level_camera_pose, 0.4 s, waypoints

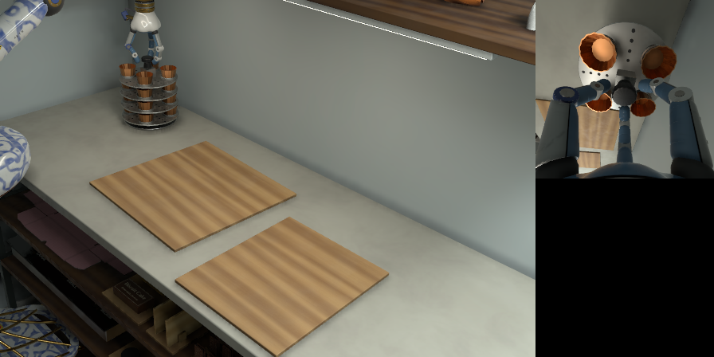R -350 703 1931, 0 100 0, 92 0 39, 46, tips 0 -31 147, 27 16 146, -27 16 147. Base. Camera 917, 2 50 86, 100 -4 0
R413676733500600500592500539046t500500500i500500500m500500500 B500500500

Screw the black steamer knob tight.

R413676733500600500523500597046 B500501500
